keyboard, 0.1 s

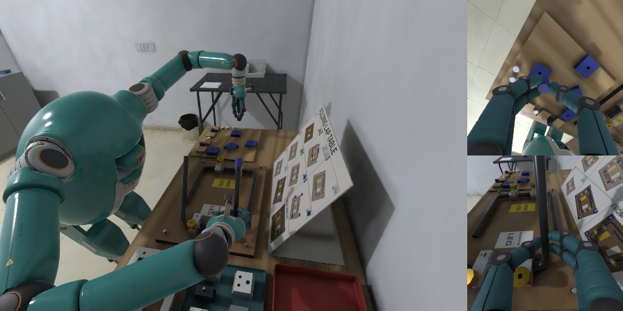R -14 490 448, 19 50 85, 98 -1 -21, 7, tips 0 -12 145, 12 12 146, -12 12 146. L 11 446 1025, -1 100 -5, 38 -5 -93, 9, tips 0 14 145, 12 -12 146, -12 -14 147. Base. Camera 563, -2 55 83, 100 4 0

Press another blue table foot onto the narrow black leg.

R> x7 L> a8 r8 s20 k2 e2 x9
